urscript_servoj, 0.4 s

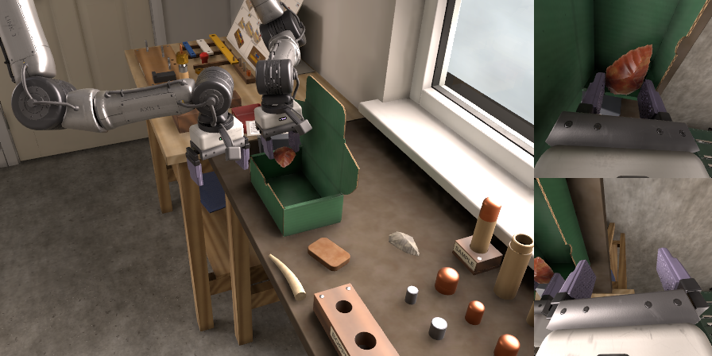R joints 32 6 -56 87 30 -101 56, 448 15 142, 0 0 -100, 0 -100 0, 94. L joints 13 26 -36 106 24 -99 27, 409 195 111, 6 6 -100, -21 -98 -7, 51. Torso joints 491. Base. Camera 1243 -374 738, -69 44 -58, 54 84 -1
servoj([0.5601, 0.1003, -0.9719, 1.5212, 0.5182, -1.7594, 0.9802]) # right
rq_move(0) # right
servoj([0.2184, 0.4523, -0.6370, 1.8436, 0.4118, -1.7241, 0.4697]) # left
rq_move(116) # left
set_torso([0.491])
set_base([0.000, 0.000, 0.0000])

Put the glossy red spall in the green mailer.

servoj([0.1938, 0.4227, -0.6624, 1.6841, 0.3727, -1.5637, 0.4359]) # left
rq_move(125) # left
